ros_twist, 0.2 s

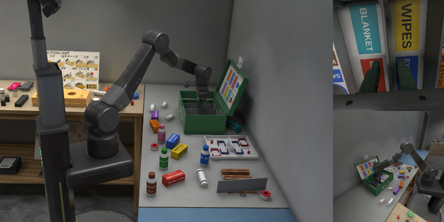R 672 153 861, 0 -1 -100, 37 93 0, 28. Base. Camera -279 -1318 1642, 41 81 -42, 90 -43 4

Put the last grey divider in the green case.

twist: {linear: {x: 0.003, y: 0.003, z: 0.046}, angular: {x: 0.00, y: 0.00, z: 0.00}}
gripper: {position: 0.028}
cmd_vel: {linear: {x: 0.000, y: 0.000}, angular: {z: 0.00}}
